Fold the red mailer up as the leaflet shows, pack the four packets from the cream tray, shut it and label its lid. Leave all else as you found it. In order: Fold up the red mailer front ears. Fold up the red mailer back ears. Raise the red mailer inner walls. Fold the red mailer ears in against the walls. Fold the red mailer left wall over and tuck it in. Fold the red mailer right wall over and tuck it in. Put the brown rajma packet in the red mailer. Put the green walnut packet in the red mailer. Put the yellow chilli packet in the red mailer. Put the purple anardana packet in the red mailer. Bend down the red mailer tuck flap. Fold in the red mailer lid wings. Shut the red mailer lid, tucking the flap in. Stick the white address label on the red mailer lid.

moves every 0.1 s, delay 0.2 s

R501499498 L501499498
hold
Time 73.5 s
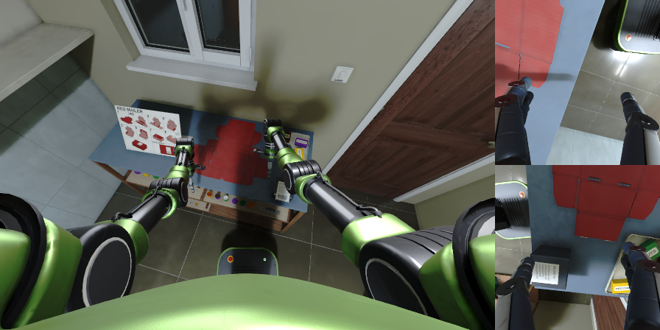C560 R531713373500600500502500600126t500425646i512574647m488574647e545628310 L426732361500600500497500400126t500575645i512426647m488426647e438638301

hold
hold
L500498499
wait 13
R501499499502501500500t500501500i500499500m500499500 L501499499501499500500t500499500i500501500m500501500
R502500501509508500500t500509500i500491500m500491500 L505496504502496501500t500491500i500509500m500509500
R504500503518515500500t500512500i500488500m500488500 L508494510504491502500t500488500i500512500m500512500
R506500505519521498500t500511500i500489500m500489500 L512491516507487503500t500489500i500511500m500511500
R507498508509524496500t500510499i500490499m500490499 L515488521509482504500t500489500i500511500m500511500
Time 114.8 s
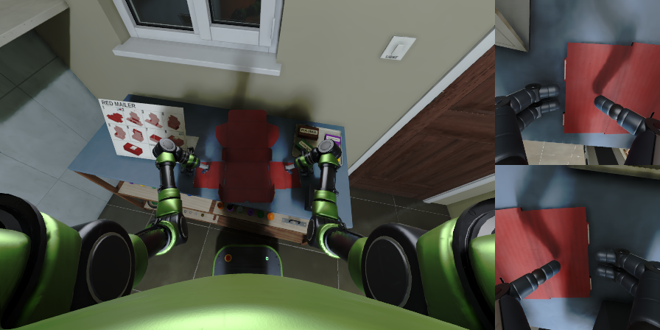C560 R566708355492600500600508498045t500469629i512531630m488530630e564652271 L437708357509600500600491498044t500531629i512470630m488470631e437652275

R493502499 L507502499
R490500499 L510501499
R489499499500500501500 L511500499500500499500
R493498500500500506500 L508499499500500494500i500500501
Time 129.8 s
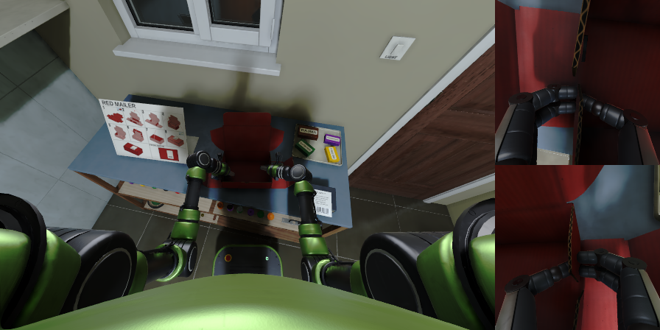C560 R531702364487574566599510508000t500492628i512507629m488507631e556657243 L471707351501599517600499498000t500508629i512493629m488493629e446657256

R499507496520500500500
R499505497518500500500 Lt500488493i500513489m500510495
R499503498513500500500i500489495m500486490
hold
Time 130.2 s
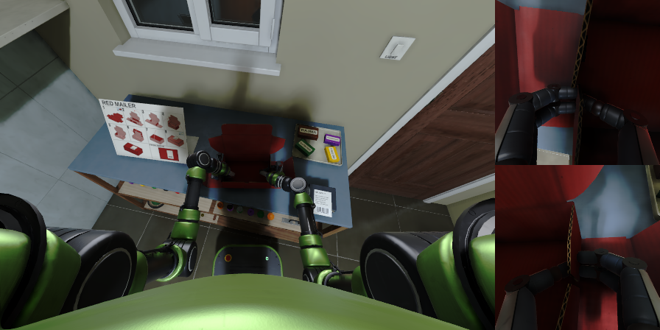C560 R531705363486557581599509511000t500492628i512508630m488508631e556657236 L471707351501599517600499498000t500508629i512493629m488493629e446657256

R499505497505499500500
R499505497
hold
hold
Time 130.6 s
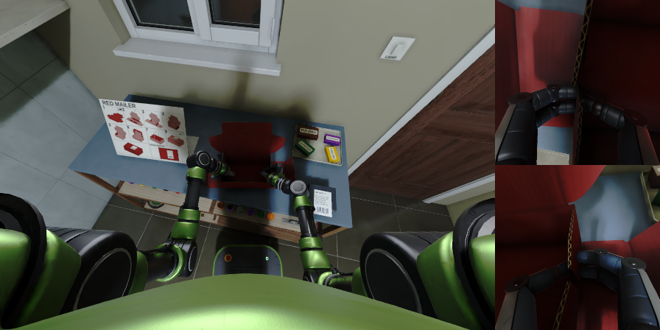C560 R531704363487553584599508511000t500491628i512507630m488507631e556657234 L471707351501599517600499498000t500508629i512493629m488493629e446657257

L500500500500500500500
hold
hold
hold
L500500500500500500500
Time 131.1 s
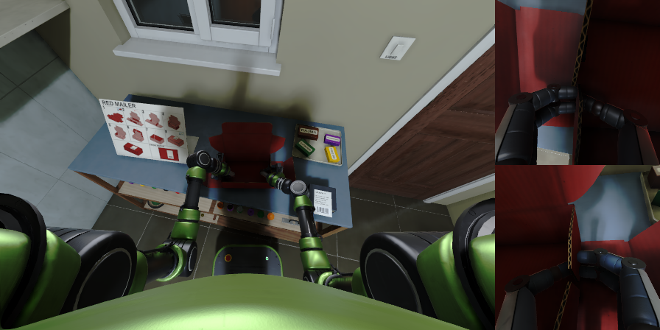C560 R532704363487553584599508511000t500491628i512507630m488507631e556657234 L471707351501599516600500498000t500508629i512493629m488493630e446657256

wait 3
Li500512491
L500502500499500500500t500494497i500506496m500505498
L500503500t500501500i500501500m500501500
L500503500500500499500t500502500i500499500m500499500
Rt500512493m500486490 L500501500502500499500t500503500i500497500m500497500
L500488498t500503500i500496500m500496500
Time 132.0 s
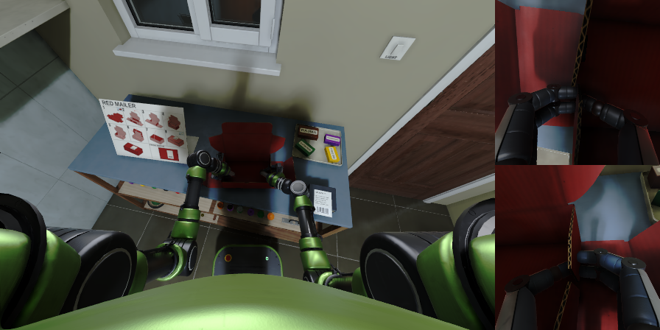C560 R532704363487553584599508511000t500491628i512507630m488507631e556657234 L471707351500599515600500498000t500508629i512493629m488493630e446656257

L500472498t500509499i500490500m500490500
L498457501504501498500t500517500i500483501m500483501
L495449507507502494500t500520501i500480503m500479502
L483447516510503489500t500516502i500484503
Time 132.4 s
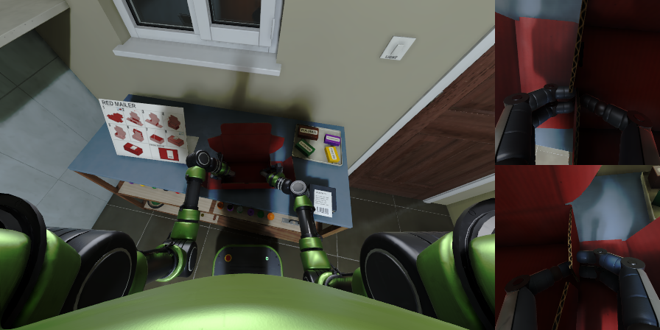C560 R532704363487553584599508511000t500492628i512507631m488507631e556657234 L471705351501599517600499498008t500513629i512488629m488488630e446657256

L470450523510504485500
L452460522504504485500i500496500
L438472517495503487500t500501500
L429487512489502486500
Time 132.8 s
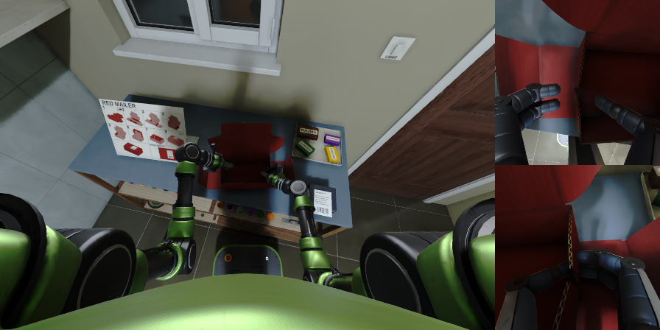C560 R531704363486553584599508511000t500492628i512507631m488507631e556657234 L467689355511596525599490495048t500533631i512468632m488468632e445656258

L426500508487502484500
L430514505489499481500
L438526502492496480500
L457535501494497484500
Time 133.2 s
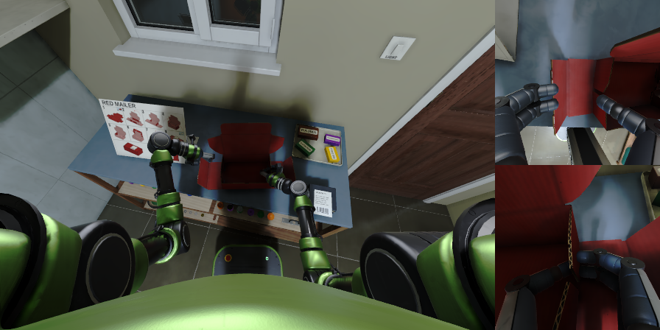C560 R532704363486553584599508511000t500492628i512507631m488507631e556657234 L448683360527595517596473494050t500534631i512467632m488467632e438653271

L477538500496500489500
L492528500
L498516499
L500506499
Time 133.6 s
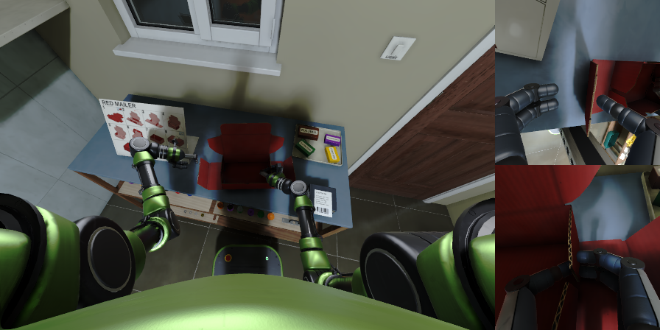C560 R532704362486553584599508511000t500492628i512506631m488507631e556657234 L432692361545589510589455498050t500534631i512467632m488467632e430650278

hold
hold
Rt500511493m500486489
L501501499
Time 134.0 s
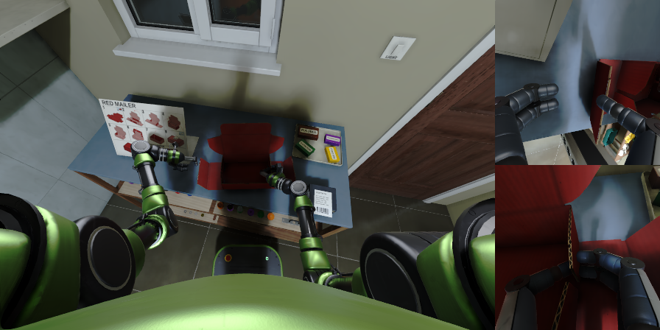C560 R532704362486553584599508511000t500492628i512506631m488507631e556657234 L432696361547588509588453498050t500534631i512467632m488467632e429649279

L506510496499501498500
L512518492498502495500
L524518492498502490500
L534512494499502487500
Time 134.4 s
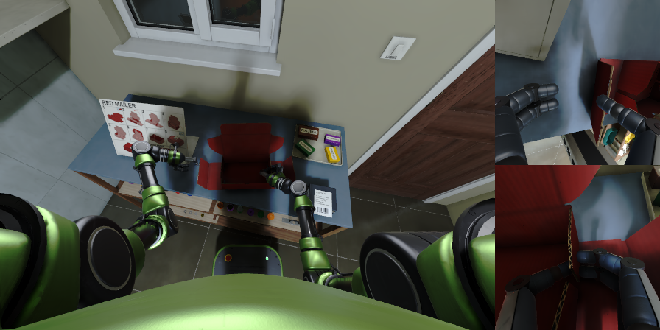C560 R532704362486553584599508511000t500492628i512506631m488507631e556657234 L432698361547588509588453498050t500534631i512467632m488467632e429649279

L542506496499502488500
L546504498
L544505498498500502500
L541507498496499510500
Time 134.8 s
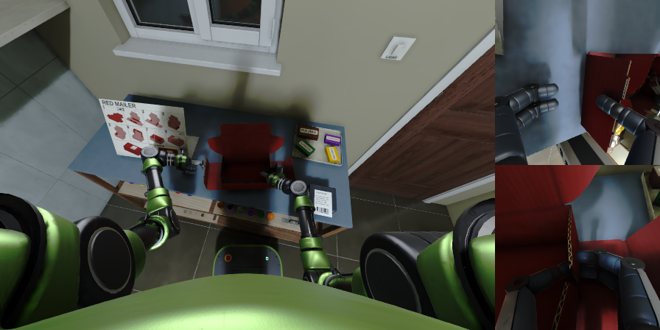C560 R532704362486553584599508511000t500492628i512506631m488507631e556657234 L443702359558581506582442497050t500534631i512467632m488467632e431650279

L532508498496499514500
L524508499497499514500
L516506500498500510500
L511504500t500502500
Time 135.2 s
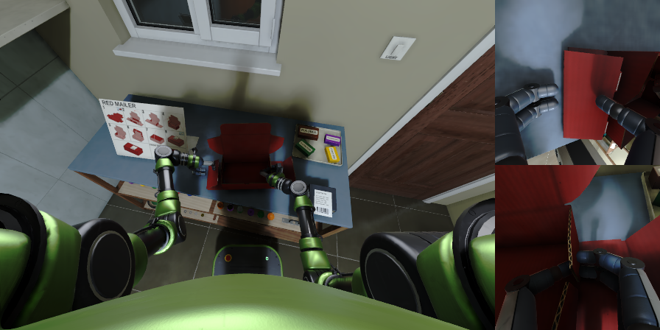C560 R532704362486553584599508511000t500492628i512506631m488507631e556657234 L455704358550586503586450499049t500533631i512467632m488467632e436652276

L507501500500500501500
L504498499500500498500t500502501
L502495499501500493500
L500491498502500487500i500503500m500503500
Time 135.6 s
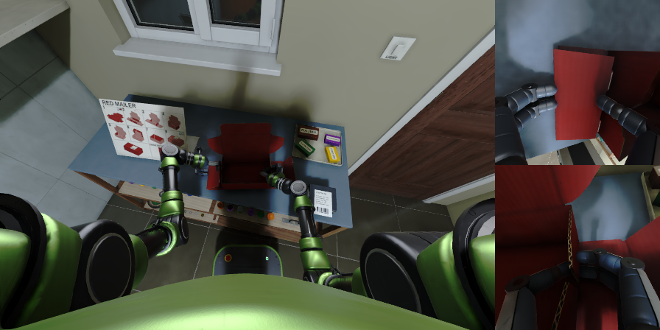C560 R532704362486553584599508511000t500492628i512506631m488507631e556657234 L457705358545589502589455500052t500534630i512465632m488465632e438652275

Rt500511494i500489493m500485488 L499486498504501482500i500504500
L500482498506501480500i500505500m500504500
L504477497510502480500m500505500
L511473496514502482500i500506499
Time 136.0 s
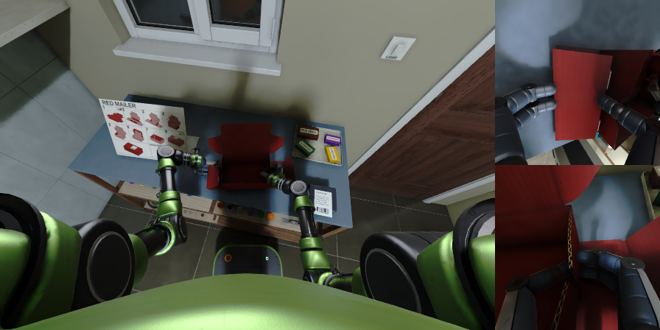C560 R532704362486553584599508511000t500491628i512506631m488507631e556657234 L457702358556583504583444498054t500535631i512464632m488464632e437652275

L521471495518502487500t500499500i500507499m500505500
L532471494521501493500m500505501
Rt500513490m500489493 L541475495521501497500i500507499
L545482496518500500500
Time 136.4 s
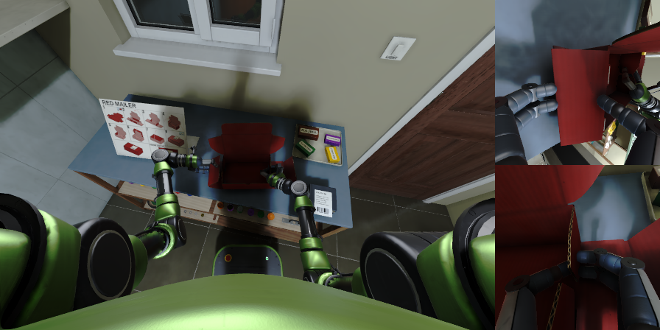C560 R532704362486553584599508511000t500491629i512507631m488507630e557657233 L460694358569571514572432487052t500535631i512466632m488467631e437653273

L539493498513497508500m500499500
L531504500509492518500i500502500m500498500
L522512501506488528500i500501500
L515516502505485534500m500498500
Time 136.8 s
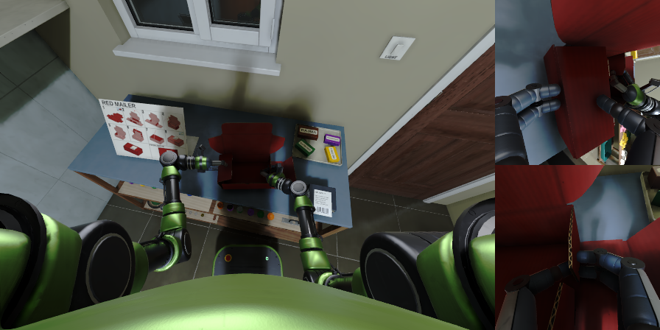C560 R532704362486553584599508511000t500492628i512507631m488507631e556657234 L472689357566570527575438476048t500535631i512470632m488469632e441655263

L510515502505484535500i500499501
L507512502505485532500
L504507502504490522500
L502504501502494512500t500500499i500500501
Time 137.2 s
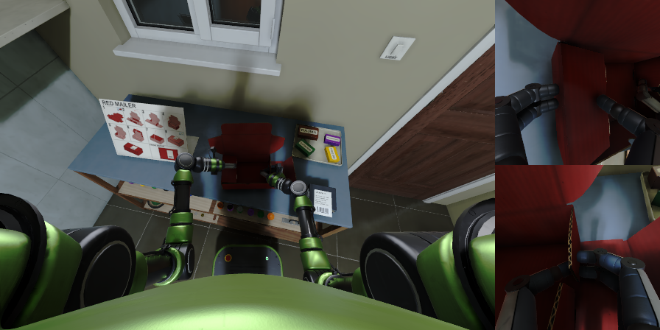C560 R532704363487553584599508511000t500491628i512507631m488507631e556657234 L477694358533586539594469487050t500534631i512468632m488467632e445657254

L501502501i500501500
hold
Lt500499500i500501500
Li500500499
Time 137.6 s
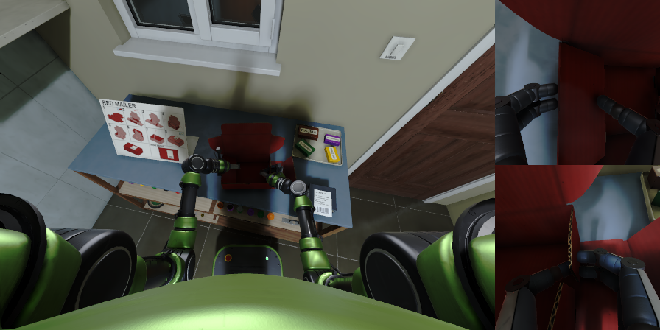C560 R532704363487553584599508511000t500492628i512507631m488507631e556657234 L477695359518588544598484493051t500535631i512467633m488467632e446657250

L500501500501500500500t500496499i500502499m500502499
L500502500504500502500t500490496i500507498m500508498
L500504500508499504500t500484493i500512497m500512496
L500507500510498505500t500485493i500513496m500513496
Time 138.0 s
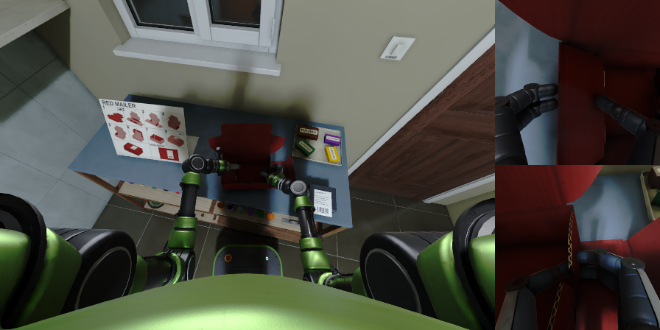C560 R532704363487553584599508511000t500492628i512507631m488507631e556657234 L477696359517588544598484493048t500533630i512467632m488467632e446657250

L500509501511497505500t500487495i500516494m500516494
L500511500510497505500t500492499i500516494m500516495
L501512500509497505500i500515495m500515496
L501513499509497504500t500494498
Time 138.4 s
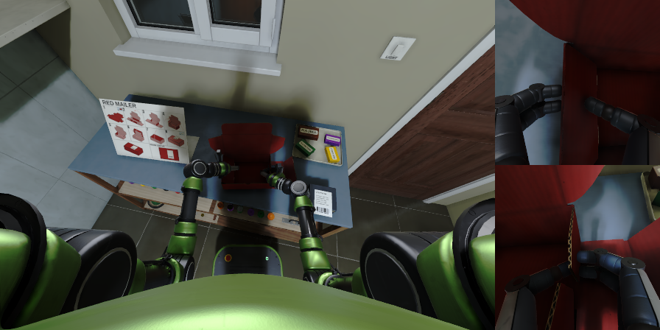C560 R532704363486553584599508511000t500491628i512507631m488507631e556657234 L476697359512584553599490494024t500516623i512475629m488475628e446657246

L501514499509497504500i500510497m500510498
L500514499508498503500
L498513499508498503500t500498500
L497513499t500496500i500511498m500511498
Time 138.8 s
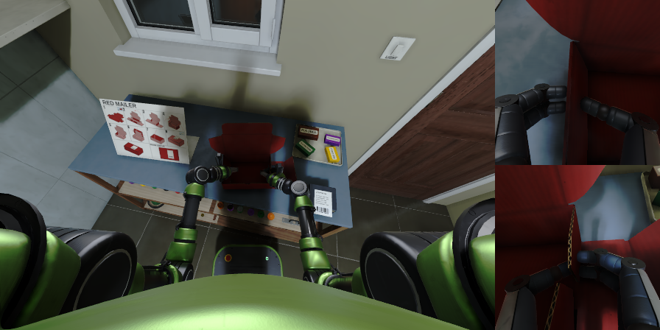C560 R532704363486553584599508511000t500491628i512507631m488507631e556657234 L475699360506578562600495496014t500511622i512480628m488480628e446657241

L496513499503498502500
L496513499t500495500m500510498
L496512499t500494499i500509497m500510497
L497511500t500494499i500509497
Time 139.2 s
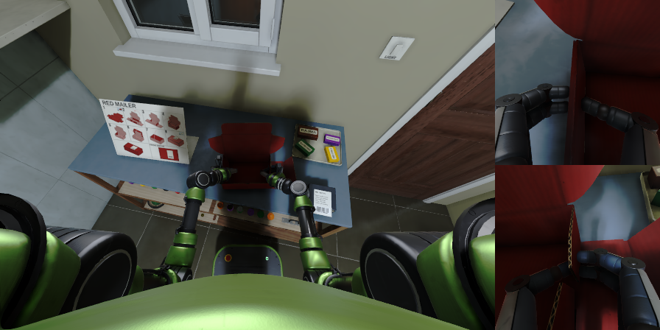C560 R532704363486553584599508511000t500492628i512507631m488507631e556657235 L473701361503574567600497498011t500511622i512484628m488483628e445657238

hold
hold
Lt500493499i500508498m500509498
hold
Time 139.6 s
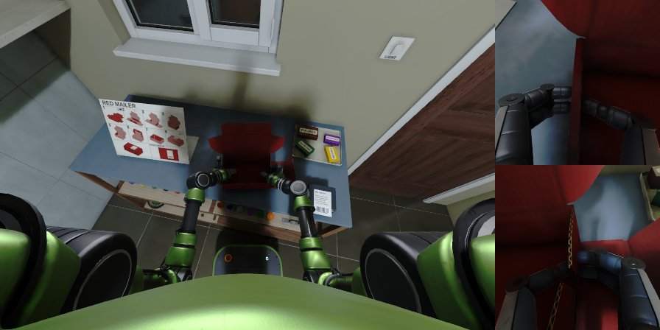C560 R531704363487553584599508511000t500492628i512507631m488507631e556657234 L472701361502574567600498499008t500510623i512486627m488486627e445657238

hold
L499509500
hold
hold
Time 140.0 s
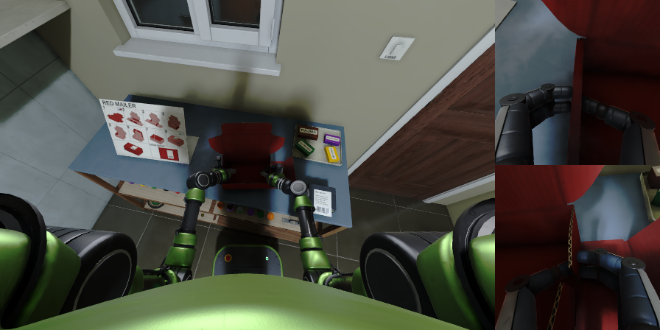C560 R531704363487553584599508511000t500492628i512507631m488507631e556657235 L472701361502574567600498499007t500510624i512486628m488486628e444657238

hold
hold
L499510500500500499500
L499512500501500499500
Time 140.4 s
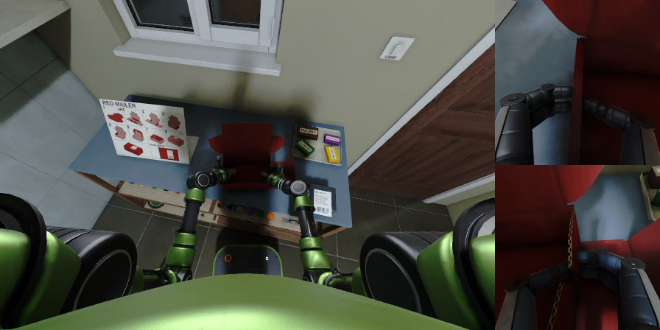C560 R532704363487553584599508511000t500492628i512507631m488507631e556657235 L472701361502574567600498499006t500510624i512487628m488487628e444657238

L499514500502500500500
L498514500502500500500t500492497i500509497m500509497
L498514500503501500500
L499513500
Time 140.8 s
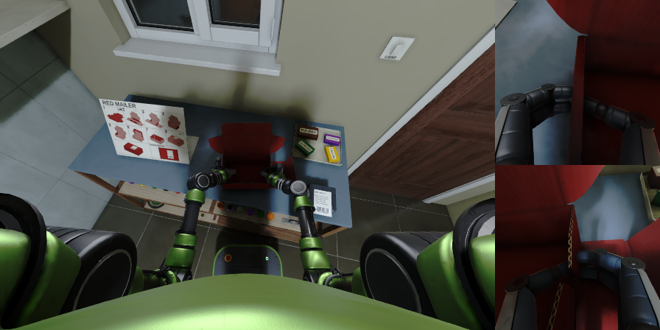C560 R532704363486553584599508511000t500492628i512507631m488507631e556657234 L472702361502573568600498499006t500510624i512487628m488487628e444657237

L499514500502500499500
L499516500
hold
hold
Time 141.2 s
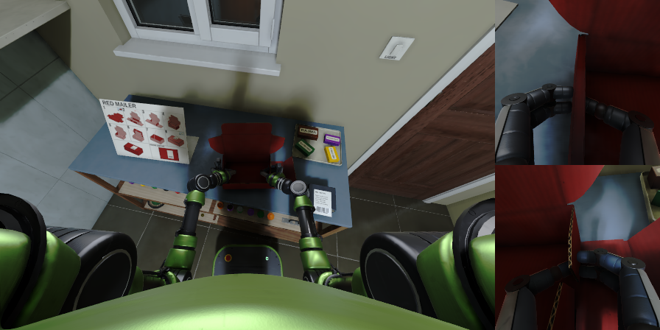C560 R531704363487553584599508511000t500492628i512507631m488507631e556657235 L472703361502571570600498499004t500509624i512488628m488488628e444657237

hold
L499515500501501500500
hold
hold
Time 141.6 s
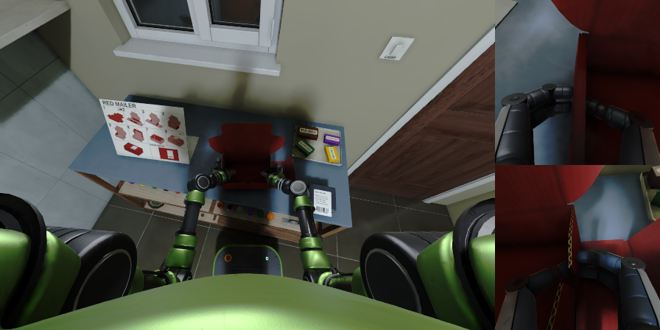C560 R531704363487553584599508511000t500492628i512507631m488507631e556657235 L472703361502572570600498499004t500509624i512488628m488488628e444657237

hold
L500515500502499501500t500493497
L500516500t500496500i500505499m500505499
L500517500502499501500t500498501i500503500m500504500
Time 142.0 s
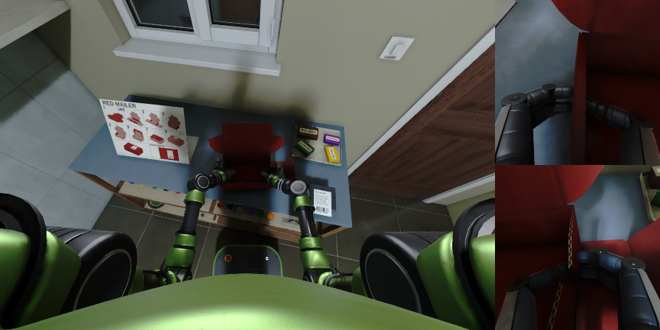C560 R531704363487553584599508511000t500492628i512507631m488507631e556657235 L472703361502572569600498499004t500509624i512488628m488488628e444657238

L500517500502499501500t500499501i500502500m500503500
L500516500t500500501i500501500m500502500
L500516500t500500501m500501500
Lt500500501i500500501
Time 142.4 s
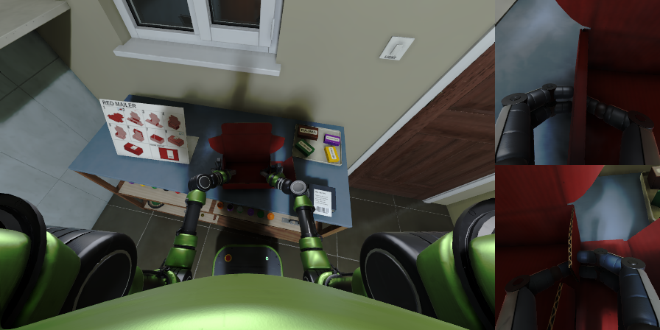C560 R531704363487553584599508511000t500492628i512507631m488507631e556657235 L472704361500573568600499500006t500510626i512488629m488488629e444657238

Li500501501
hold
hold
R499501501500500500500
